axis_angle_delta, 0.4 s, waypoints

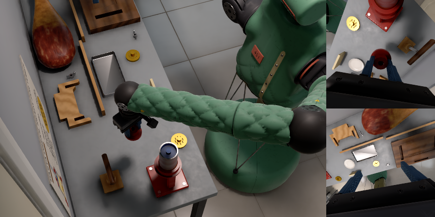R 595 -496 346, 0 0 -100, -34 -94 0, 110. L 742 -18 178, 0 -1 -100, 99 12 0, 34. Camera 1048 578 1439, -30 -41 -86, -82 57 1

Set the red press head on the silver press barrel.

right position: 0.0 0.0 0.0
left position: -2.5 9.5 9.5; rotation: 0.02 0.01 1.00 27.6; gripper: 2.4
